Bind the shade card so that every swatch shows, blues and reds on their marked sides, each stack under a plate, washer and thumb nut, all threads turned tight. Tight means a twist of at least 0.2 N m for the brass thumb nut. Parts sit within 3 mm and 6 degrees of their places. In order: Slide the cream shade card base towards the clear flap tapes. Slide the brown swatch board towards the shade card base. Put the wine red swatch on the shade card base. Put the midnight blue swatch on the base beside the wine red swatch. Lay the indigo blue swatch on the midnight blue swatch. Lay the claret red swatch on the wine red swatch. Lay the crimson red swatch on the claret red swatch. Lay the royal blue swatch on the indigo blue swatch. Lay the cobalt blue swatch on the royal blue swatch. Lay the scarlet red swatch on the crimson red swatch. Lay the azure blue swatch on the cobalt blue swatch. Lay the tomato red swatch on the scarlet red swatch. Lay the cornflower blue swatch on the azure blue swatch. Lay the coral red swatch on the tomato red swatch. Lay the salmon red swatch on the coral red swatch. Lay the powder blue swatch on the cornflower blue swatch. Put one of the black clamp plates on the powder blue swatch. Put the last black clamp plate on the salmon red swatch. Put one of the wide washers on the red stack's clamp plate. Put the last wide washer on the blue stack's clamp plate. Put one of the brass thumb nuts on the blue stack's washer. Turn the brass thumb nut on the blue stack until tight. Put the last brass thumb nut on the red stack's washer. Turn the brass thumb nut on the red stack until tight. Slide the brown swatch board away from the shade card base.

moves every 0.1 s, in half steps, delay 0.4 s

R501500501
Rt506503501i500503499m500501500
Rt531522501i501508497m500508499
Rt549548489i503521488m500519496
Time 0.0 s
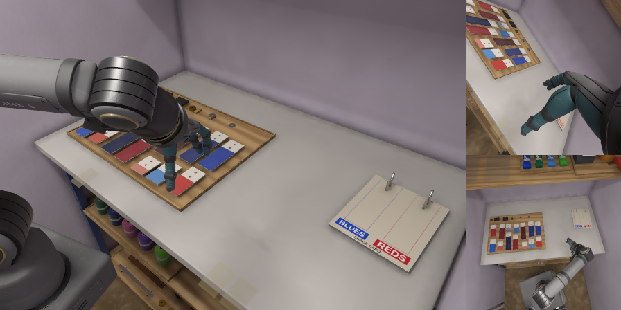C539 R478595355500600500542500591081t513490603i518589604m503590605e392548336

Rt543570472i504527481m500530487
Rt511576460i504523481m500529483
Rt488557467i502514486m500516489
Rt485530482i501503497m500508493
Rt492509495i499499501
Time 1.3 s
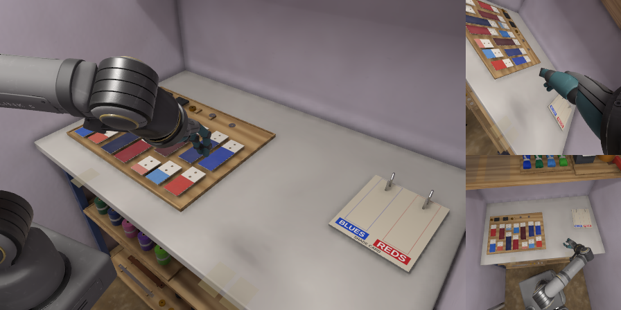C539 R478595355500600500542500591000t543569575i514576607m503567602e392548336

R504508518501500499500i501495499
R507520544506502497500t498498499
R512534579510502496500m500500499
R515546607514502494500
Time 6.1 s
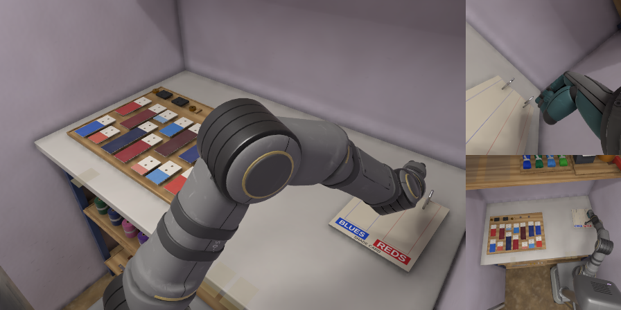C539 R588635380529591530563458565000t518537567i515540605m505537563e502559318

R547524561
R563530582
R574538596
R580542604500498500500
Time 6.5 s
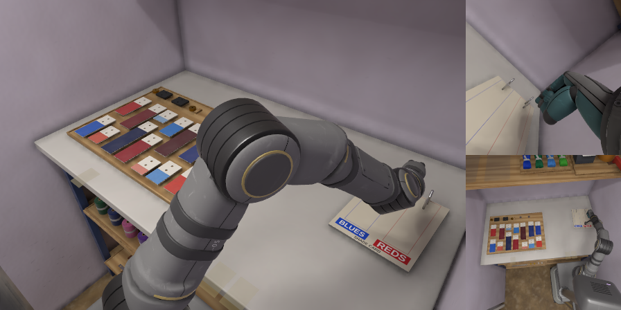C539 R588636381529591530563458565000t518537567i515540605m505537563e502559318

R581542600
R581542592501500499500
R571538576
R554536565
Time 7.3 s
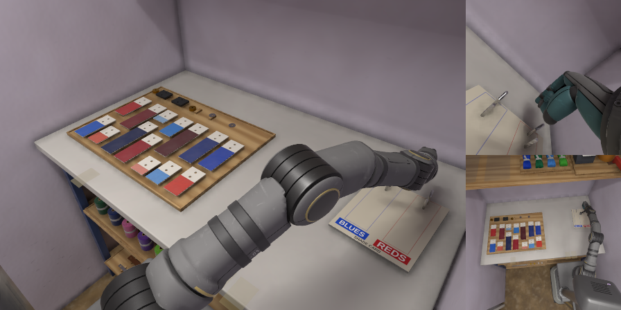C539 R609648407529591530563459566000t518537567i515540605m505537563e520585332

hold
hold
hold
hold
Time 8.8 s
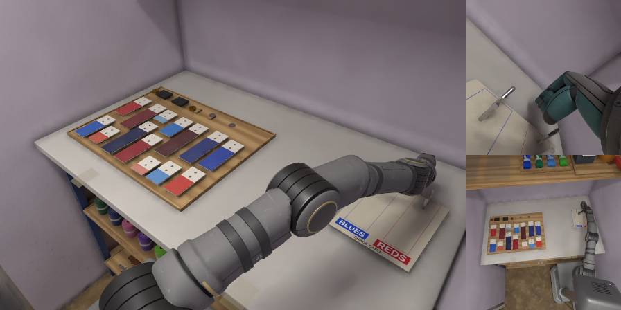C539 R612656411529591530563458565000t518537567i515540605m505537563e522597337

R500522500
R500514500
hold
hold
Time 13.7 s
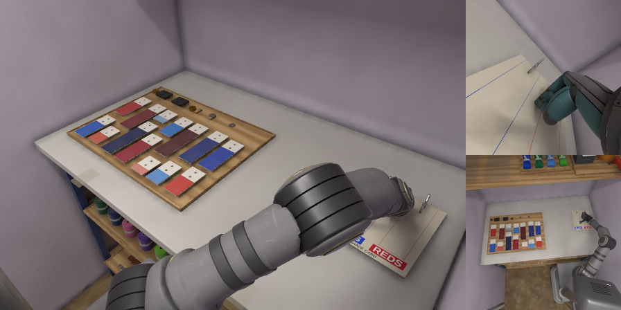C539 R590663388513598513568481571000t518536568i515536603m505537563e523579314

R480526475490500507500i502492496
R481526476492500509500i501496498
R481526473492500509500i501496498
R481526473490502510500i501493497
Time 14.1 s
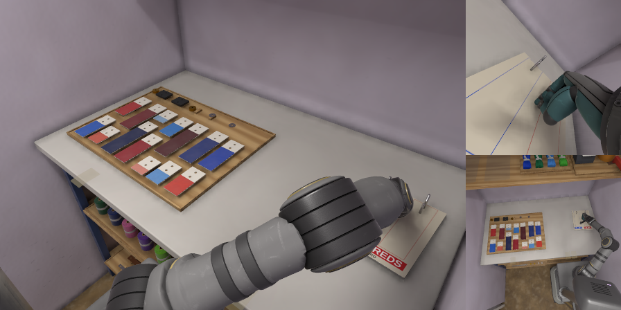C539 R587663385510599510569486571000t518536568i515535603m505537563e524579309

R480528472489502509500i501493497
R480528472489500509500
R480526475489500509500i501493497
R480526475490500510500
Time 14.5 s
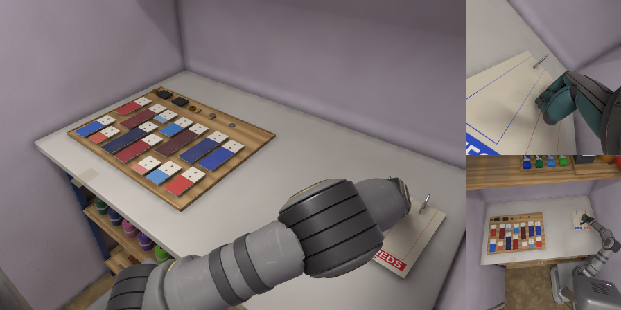C539 R585663383507599508569490572000t518537568i515539604m505537563e524578307

R481524476490500510500
R491514486i500497499
R501498496i500498499
R508466503i500498499
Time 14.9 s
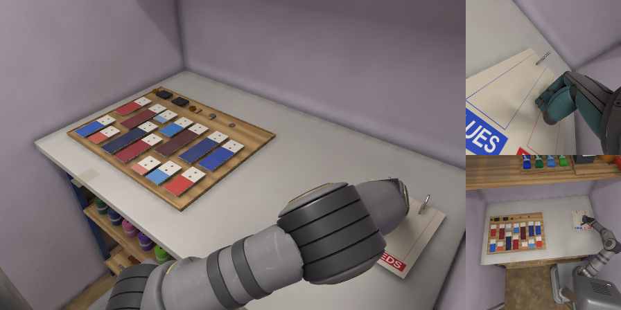C539 R582663380504600504569494572000t518537568i515537604m505537563e523577305

R510434504
R507408507i499502501
R504412504i499505502
R503438503
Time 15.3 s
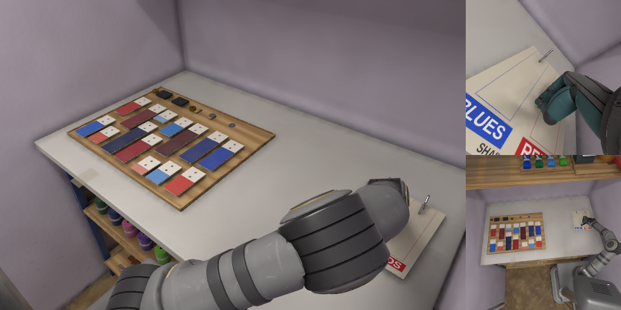C539 R580663378501600501569499572000t518536568i515537603m505537563e523577302

R501466501i500502501
Ri500501500
hold
hold
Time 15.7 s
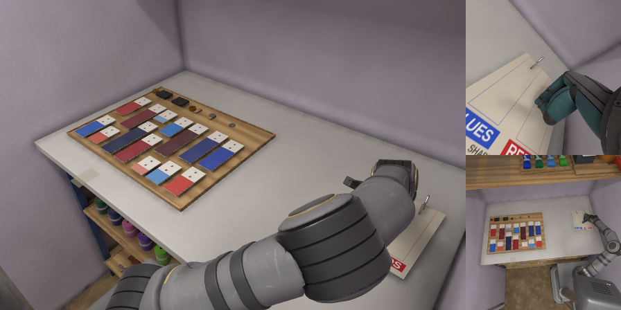C539 R582652379500600500569500572000t518536568i515537604m505537563e522575300

Ri500499500
R503500500i500500501
R508500503501504496500
R521498504504508493500
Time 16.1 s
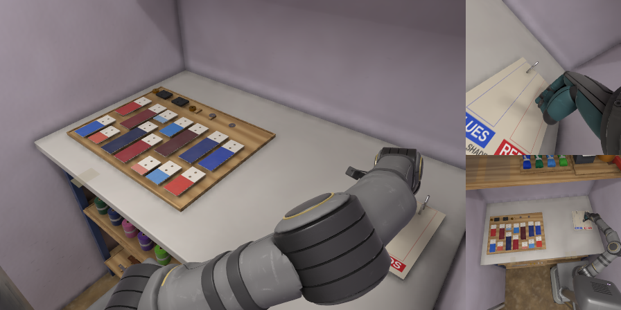C539 R582647379500600500569500572000t518537567i515540604m505537563e521574299

R537496508507514487500
R552492512511516483500e502502521
R567488518517520477500e503506528
R574480528521520473500e504508533
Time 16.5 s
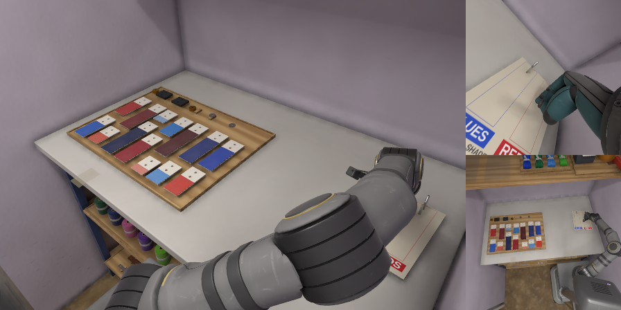C539 R582647379500600500570500572000t518537567i515539604m505537563e522574299

R577472536527516470500e503508540
R571466548531510472500e502506544
R561462555534502474500e500506548
R544462563534494480500e497506554
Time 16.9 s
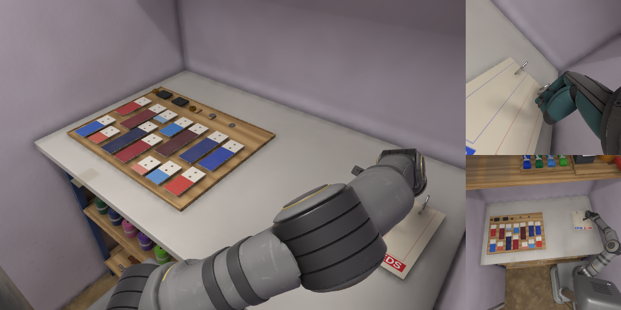C539 R589647381508600505575491566000t518537567i515539604m505537563e522574302

R526466571530486487500e495506557
R506474571524478496500e493508558
R490484567514474506500e493510555
R479498555503474514500e490510552
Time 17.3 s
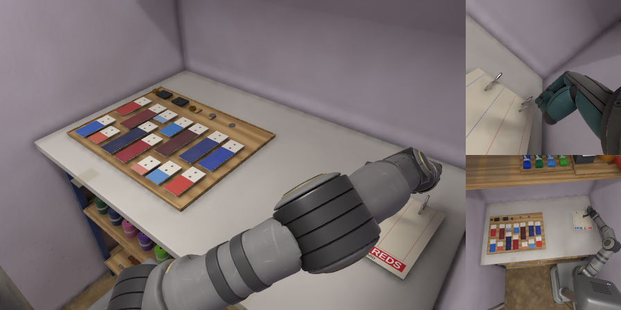C539 R601642388524595518576470557000t518537567i515539604m505537563e522576308

R472512540490480521500e489510551
R470520521480488526500e486506548
R476522504472496526500e485506547
R483520489468506524500e483504543
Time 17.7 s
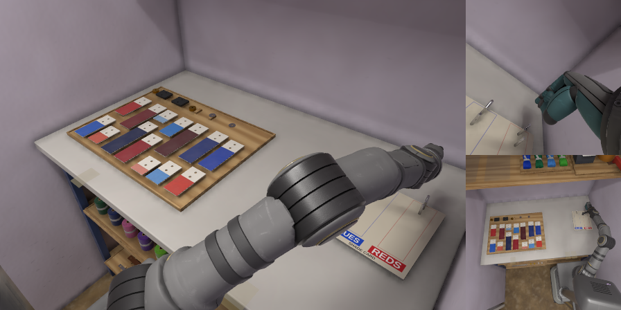C539 R604637399526590534569458559000t518537567i515539604m505537563e521576317

R491516480465512519500e483504540
R497510475468518513500e483502534
R504502473470520507500e485502530
R506498475476518504500e486500523
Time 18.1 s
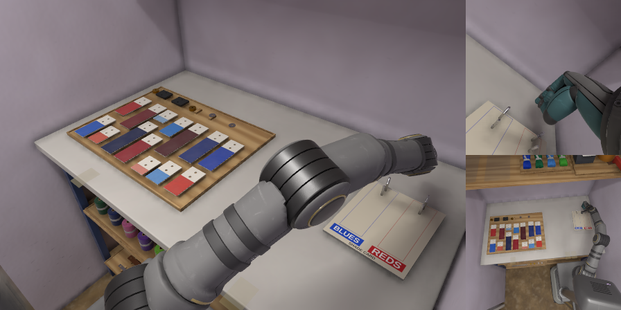C539 R599639404511595529567471568000t518537567i515539604m505537563e519578325

R506496480483516503500e490500516
R504496487490510501500
hold
hold
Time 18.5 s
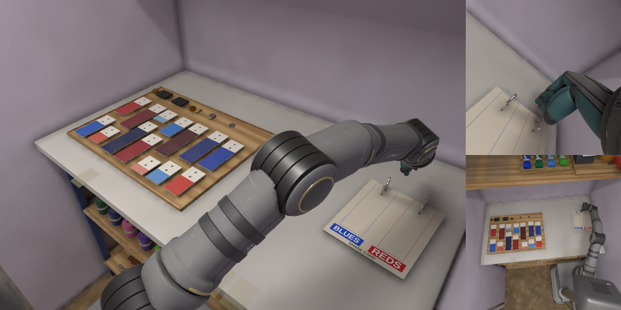C539 R598642400504599512574489566000t518537567i515539604m505537563e517578331

hold
hold
R511512511500500497500
R524526524501500496500
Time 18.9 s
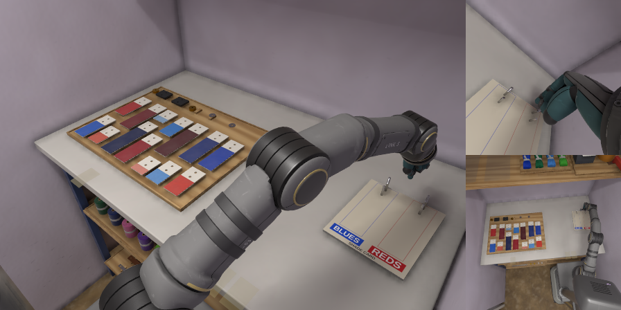C539 R598641397504600504578495562000t518537567i515539604m505537563e516578333

R540548539503500494500
R548564545506500491500
R543580539506500491500
R531588531507500490500
R517584517
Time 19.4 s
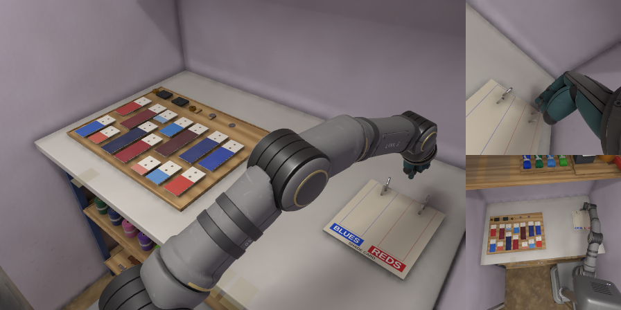C539 R600643398505600504579494562000t518537567i515539604m505537563e516580334

R509570508506502494500
R503550503
R500534500
R500522500501500499500
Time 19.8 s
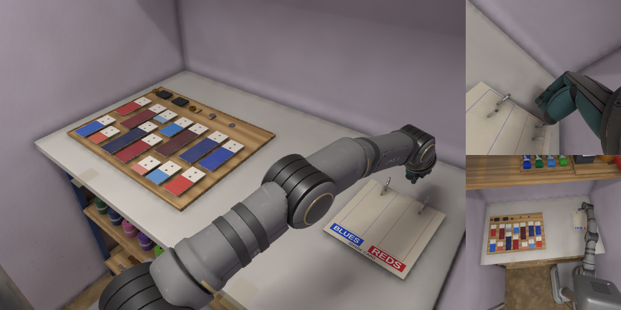C539 R606654405509599506578490561000t518537567i515539604m505537563e521596338

R500514500
R500508500
hold
hold
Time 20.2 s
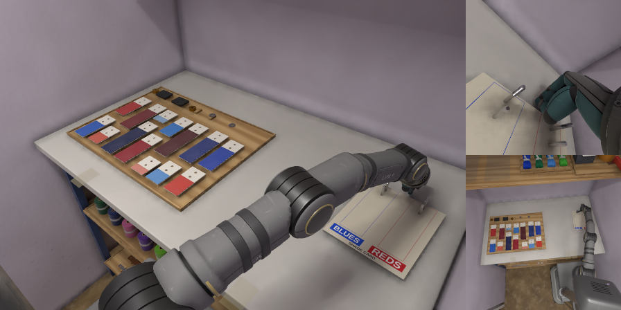C539 R607663406511599508578486561000t518537567i515539604m505537563e522601339

hold
R496504493497500503500i499502501
R491506489496500504500
R487506485493500507500i499503501
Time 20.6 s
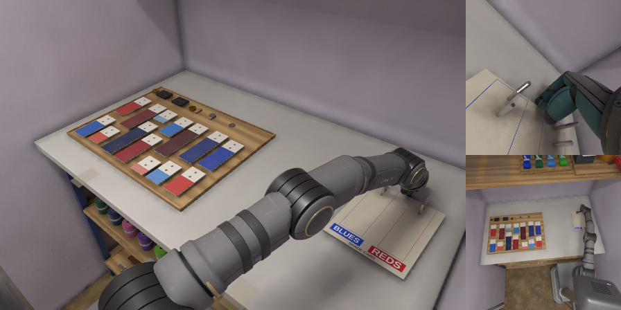C539 R607665406512599509578486561000t518537567i515539604m505537563e522602339

R486508483493500510500
R486508483493500510500i500499500
R486508483493500510500
R486508483494500509500i500497499
R487510485493500507500
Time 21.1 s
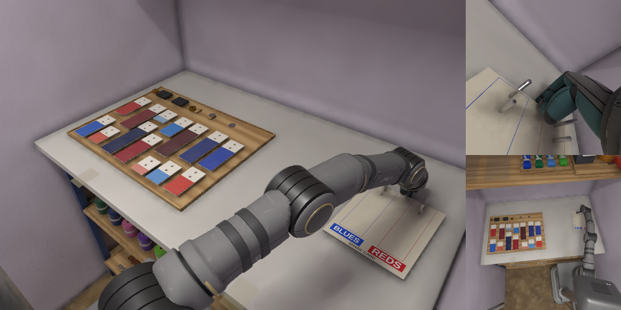C539 R606665405510599507578488561000t518537567i514543605m505537563e522600339

R487510485493500507500i501495499
R487510485493500507500i501492498
R489510483493500507500i502489497
R487510482494500509500
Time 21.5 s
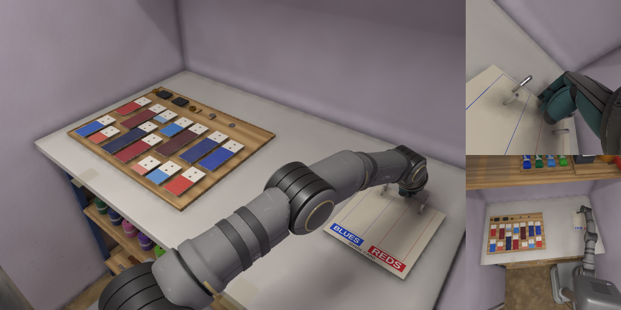C539 R604665403506600505579493561000t518537567i513548607m505537563e522598339

R484512479493500510500i502484496
R481512476493500510500i502480495
R479512473492500509500i503476494
R479512470492500509500i503474493
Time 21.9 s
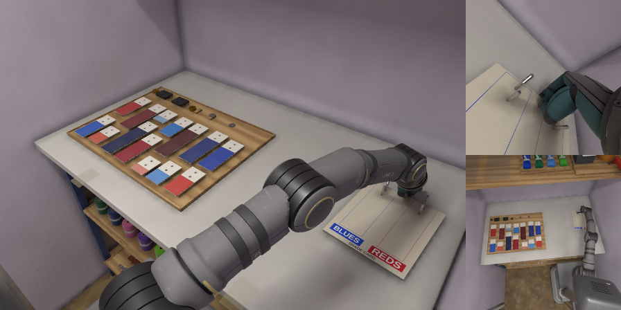C539 R603664402504600502579496561000t518537567i513554608m505537563e521596338

R474512469492500509500i504472493
R473512468i505468491
R474512466493500507500i505465490
R470514468492500509500i503463489
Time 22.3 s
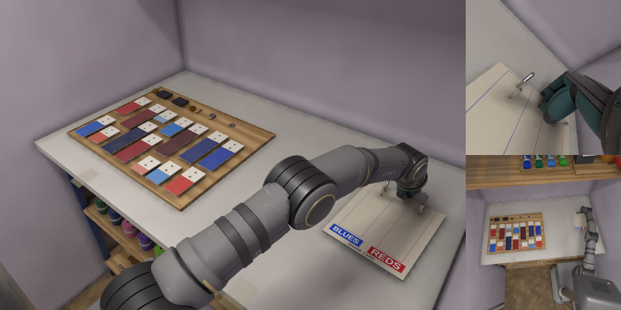C539 R602664400501600501579499562000t518537567i513559608m505537563e521595338

R473514465i507462488
R472514466493502510500i507460487
R472514466i508458485
R472514466493502510500i509457485
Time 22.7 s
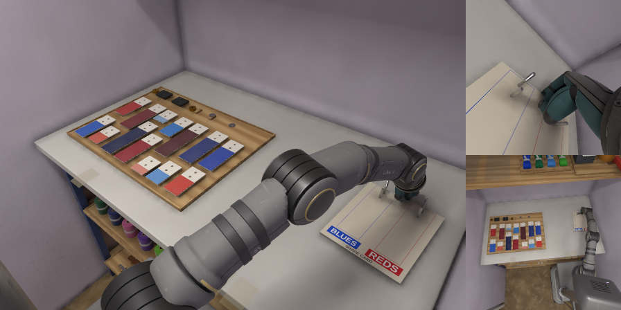C539 R599664398499600499579502562000t518537567i511562608m505537563e520591337

R470514468
R470514468493500507500
R470514468
R469514469i508465484
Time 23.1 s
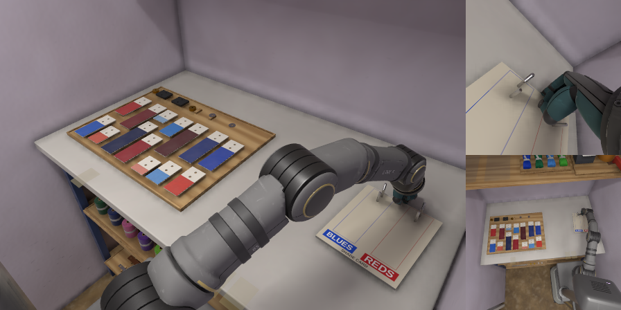C539 R597664395497600498579504561000t518537567i511560608m505536563e520588336

R470512470i508467483
R470512470i508468482
R470512470
R470512470i508469482
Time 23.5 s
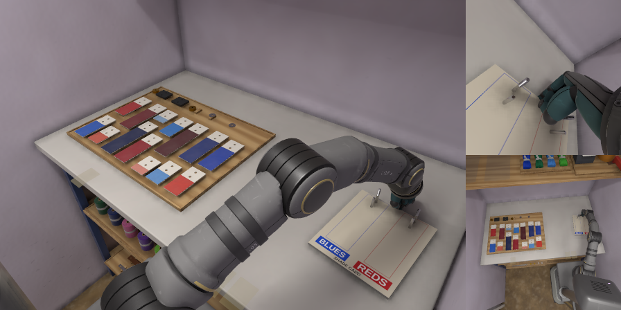C539 R594664392495600496579506561000t518537567i513547606m505536563e518584334

R472512472
R472510469
R472510469i508470482
R470510468
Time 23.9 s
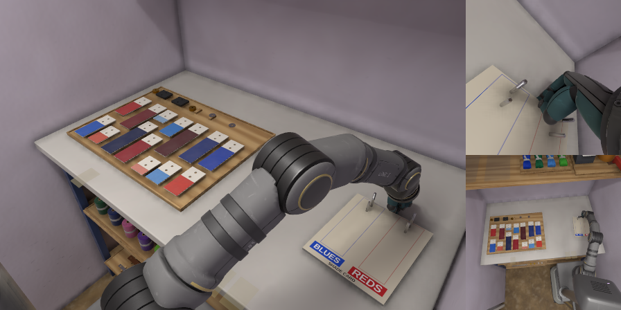C539 R592664389495600496579506561000t518537567i514543606m505536563e517581333

R472510469
R472510469
R473510470
R473508470
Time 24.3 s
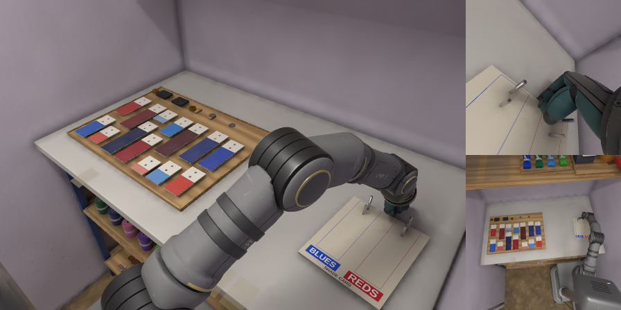C539 R589665387495600496579506561000t518537567i514542605m505536563e516578331

R472508472
R470508470
R470508470
R472508469
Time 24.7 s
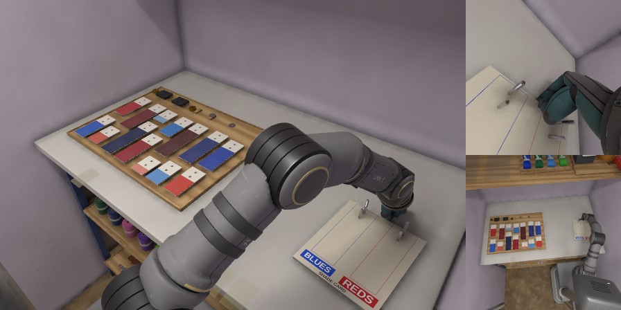C539 R586665384495600496579507561000t518537567i514540605m505536563e515575330

R473508470
R473508470
R470508470
R473506473i507474484
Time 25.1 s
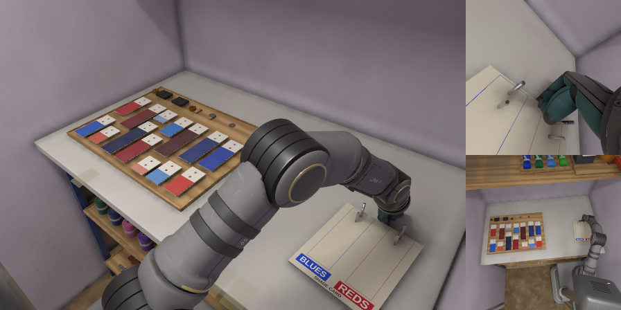C539 R584665381495600496579507561000t518537567i515540604m505536563e513572328

R482496482
R493480493
R501448499
R501416501
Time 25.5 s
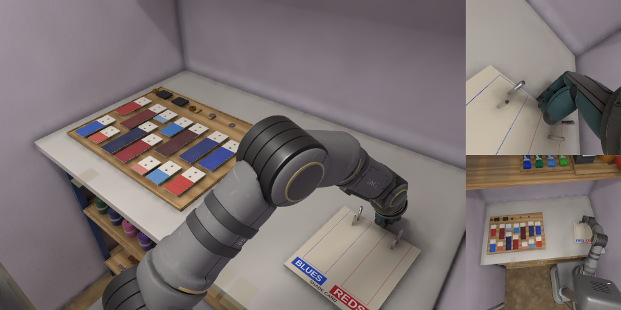C539 R581665379495600496579507561000t518537567i515539604m505536563e512570327

R503402503i503489492
R504410504i498507504
R504438504i497513506
Ri498513506
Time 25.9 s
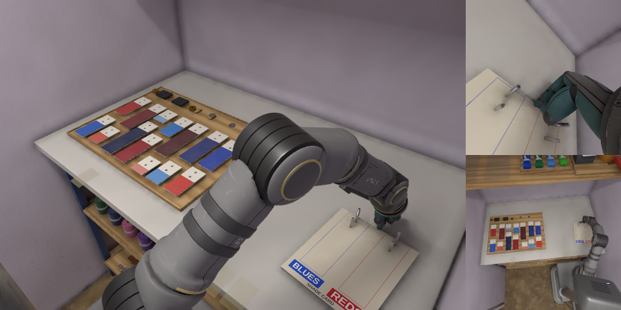C539 R580661378494600495579508561000t517535568i517527599m505536563e511569326

R501486501
Ri499504502
hold
Ri500501500
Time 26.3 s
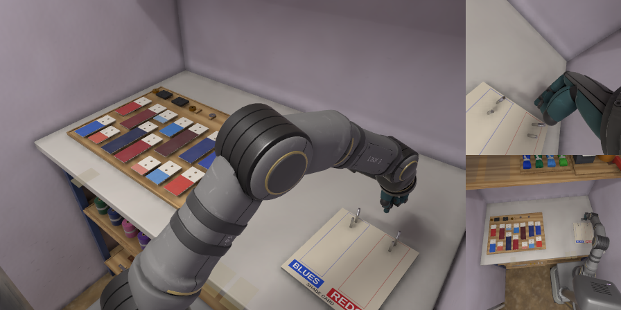C539 R581648378494600494579508561000t517536568i515536603m505536563e507564324

Rt500501502i500502501
Rt499499515i498514503
Rt497484532i497532503
Rt496464534i498542500
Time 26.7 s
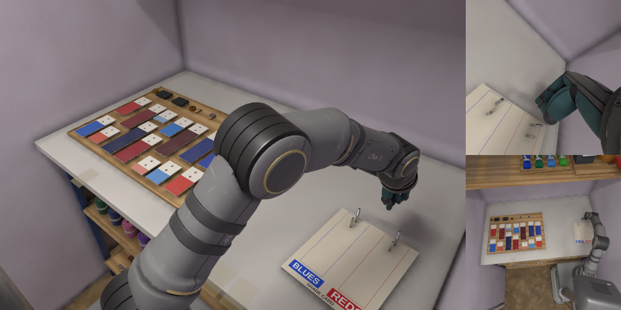C539 R581647379494600494579508561000t518537567i514540604m505536563e506564324

Rt496455522i500536497
Rt498467507
Rt499481498
Rt500493498
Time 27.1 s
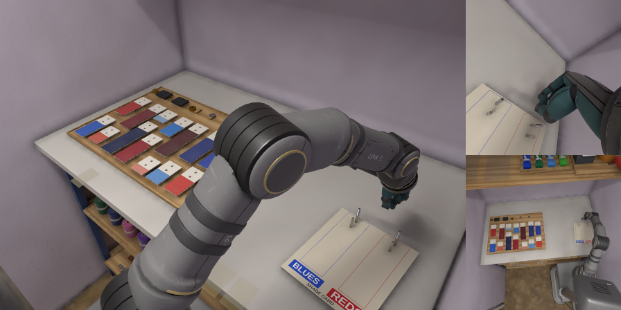C539 R581647379494600494579508561004t516532590i512560608m505537563e506564324

Ri500502499
hold
hold
hold
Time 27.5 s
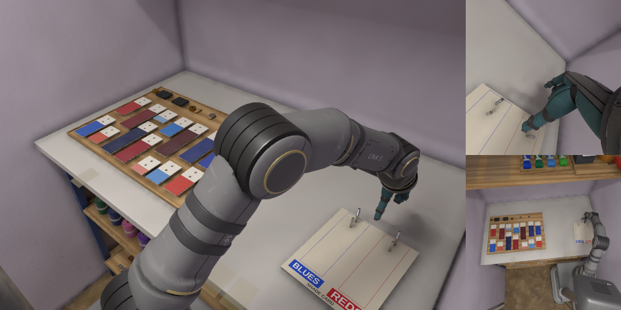C539 R581647379494600494579508561057t513492604i513587604m505536563e506564324

B500501500
B500507500
B500517500
B499529500
B499539500
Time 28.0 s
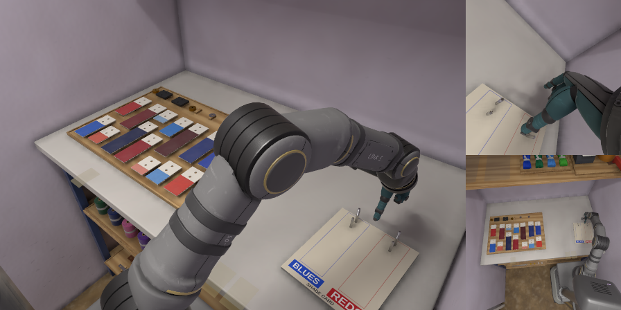C539 R581647379494600494579508561059t513490603i513586605m505536563e506564324

B499549500
B499557500
R499500501 B499564500
B499568500
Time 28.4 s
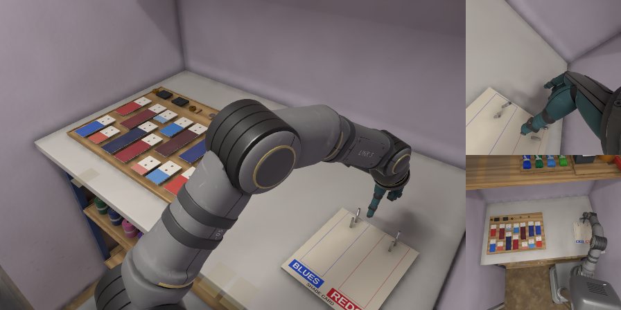C539 R577647382493600495579509561059t513490603i513585605m505536563e502564327

B499572500
B499573500
B499573500
B499571500
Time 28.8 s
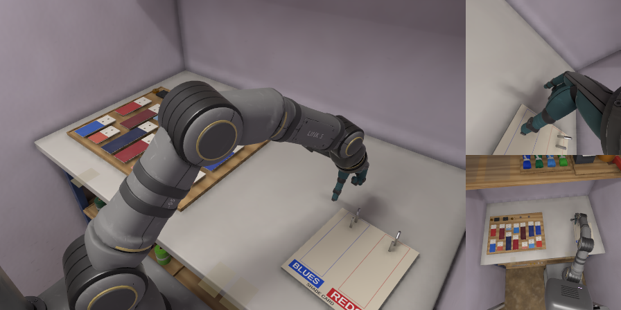C539 R560647396493600494579509561059t513490603i513585605m505536563e485564341

B499567500
B499561499
B499554499
B499545500
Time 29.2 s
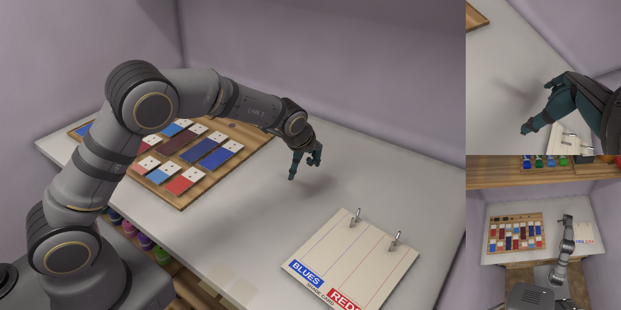C539 R537647414494600494579508561059t513490603i513586605m505536563e463564359

B500535500
B500524500
B500513500
hold
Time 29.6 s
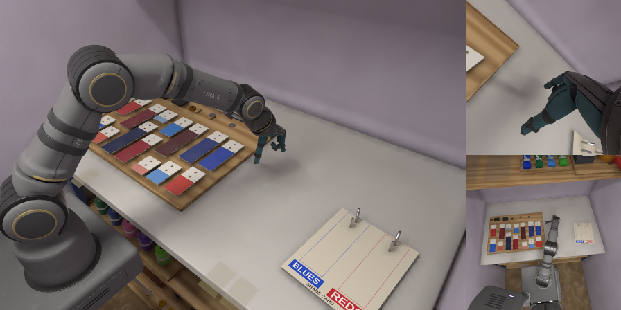C539 R518647430494600494579508561059t513490603i513586605m505536563e443564375

hold
hold
hold
hold
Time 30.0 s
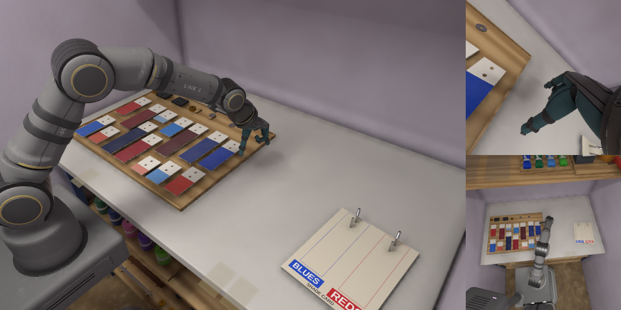C539 R509647437494600494579508561059t513490603i513586605m505536563e435564382

hold
hold
hold
hold
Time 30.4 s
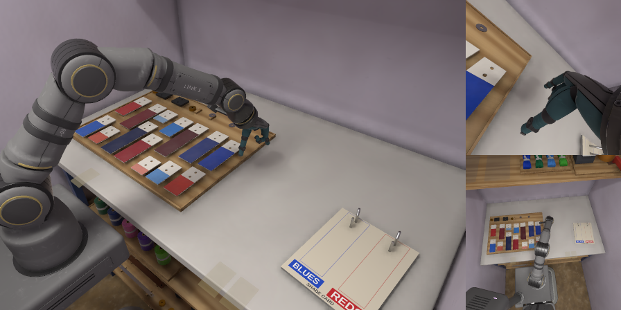C539 R509647437494600494579508561059t513490603i513586605m505536563e435564382

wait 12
R479500502503492497500t500504501i500499500
R453504504504484496500t500510501i500495501
R424510506507472493500i500495501
R408516508510466490500i500497500
R415526506508470491500t500503500i500500499
R435532506507478493500t500502500i500502498
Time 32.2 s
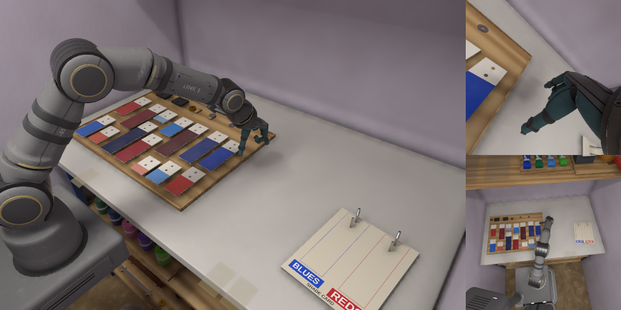C539 R508647437494600495578508562057t513491604i513585605m505536563e435564382

R462532504
R480526503
R493516501i500500499
Ri500498500
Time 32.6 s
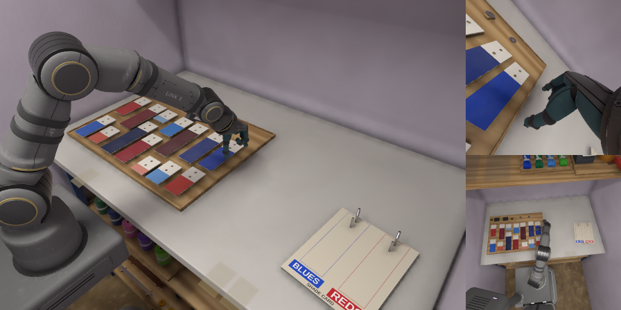C539 R495650438500600499567501574044t513500604i513577607m505536563e431559376

hold
hold
hold
hold
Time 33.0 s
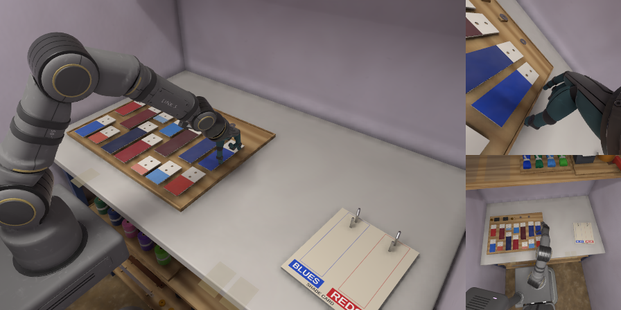C539 R492654438501600500564500576044t513501604i513580605m505536563e431559374

hold
R500512500
R499524499500498500500
R499536499
R499540499
R500536500
R500532500
R501524499
